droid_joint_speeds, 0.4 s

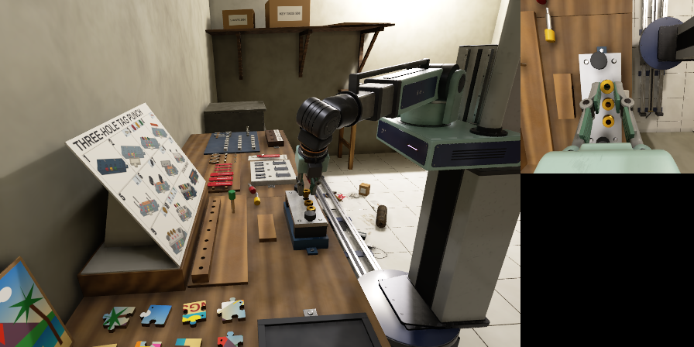R joints -38 87 55 55 -19 -102 127, 498 261 102, 0 -41 -91, -100 0 0, 20. Torso joints 687. Base. Camera 647 980 443, -3 -93 -37, -100 5 -3

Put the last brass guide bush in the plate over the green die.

[-0.01, -0.01, -0.002, -0.002, -0.01, 0.03, -0.02, 0.86, 0.000, 0.000, 0.000, 0.000]
